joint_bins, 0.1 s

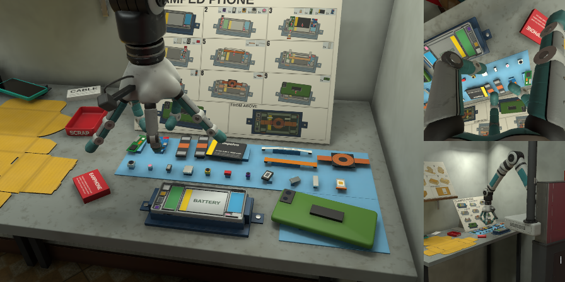R joints -7 28 110 0 42 -23, 559 63 98, 0 0 -100, 87 49 0, 55, tips 0 -36 138, 111 -36 131, 21 29 138, -21 29 138, -110 -36 132. Torso joints 689. Base. Camera 81 -281 485, 74 37 -57, 42 -91 -4

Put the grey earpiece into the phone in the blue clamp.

128 133 124 128 127 141 75 128 129 130 127 128 129 130 131 132 126 131 131 129 128 129 128 128 128 128
